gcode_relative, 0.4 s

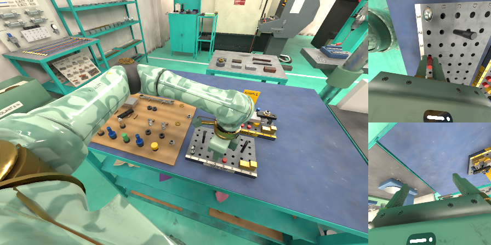R 533 -305 1059, 48 0 -87, 0 100 1, 110. L 429 81 913, 0 1 -100, 100 0 0, 15. Base. Camera 156 44 1324, 59 38 -71, 54 -84 0

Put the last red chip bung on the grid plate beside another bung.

T2 G91 G1 X0.8 Y-0.3 Z-1.0 A0.0 B0.0 C0.0 S0.0
